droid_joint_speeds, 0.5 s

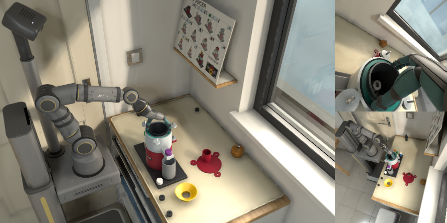R joints 7 -28 -4 133 -21 40 31, 375 -89 222, 3 -1 -100, 87 -50 3, 81, tips 12 -11 103, 18 88 105, 3 85 105. Torso joints 495. Base. Camera -61 -1083 1177, 34 71 -62, 90 -44 0

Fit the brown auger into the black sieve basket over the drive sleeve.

[0.02, 0.47, 0.26, -0.59, -0.04, 0.14, 0.40, 0.00, 0.001, -0.007, -0.003, 0.000, 0.012, -0.006, 0.000, 0.015, -0.006, 0.000, 0.000, 0.000, 0.000]
